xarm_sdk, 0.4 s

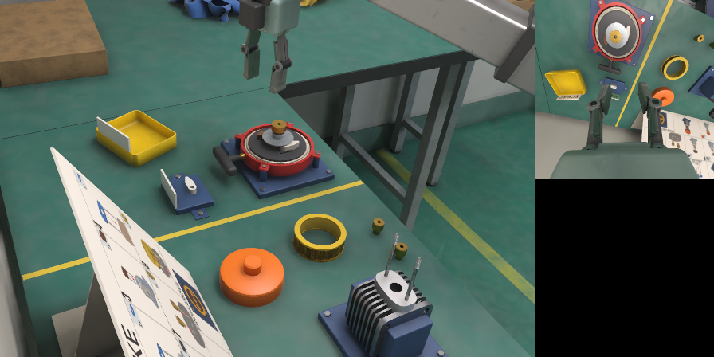R 667 533 211, 1 0 -100, -94 -34 -1, 44. Base. Camera -44 912 643, 69 -39 -62, -45 -89 6
arm.set_servo_cartesian([666.6, 532.9, 211.2, -179.2, -0.1, -70.2])
arm.set_gripper_position(388)
base.move(0.0, 0.0, 0.0)

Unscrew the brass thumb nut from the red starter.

arm.set_servo_cartesian([723.1, 479.5, 151.9, -180.0, -0.1, -87.0])
base.move(-0.1, 0.0, 0.0)
